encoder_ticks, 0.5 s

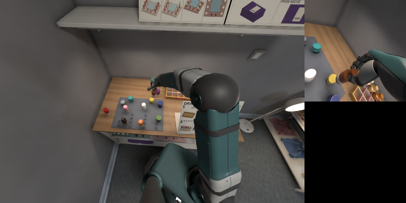R joints -53 35 101 8 0, 420 495 221, -1 0 -100, 61 79 -1, 18, tips 16 29 124, 24 62 125, 6 62 126. Torso joints 713. Base. Head 35 58. Camera -4 213 850, 43 30 -85, 58 -82 0
1451,2441,3193,2140,2053,18,16,29,124,24,62,125,6,62,126,713,0,0,2048,2449,2709

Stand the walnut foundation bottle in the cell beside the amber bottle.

1578,2482,3109,2181,2048,3,17,45,119,23,55,123,6,53,122,713,0,0,2048,2449,2709
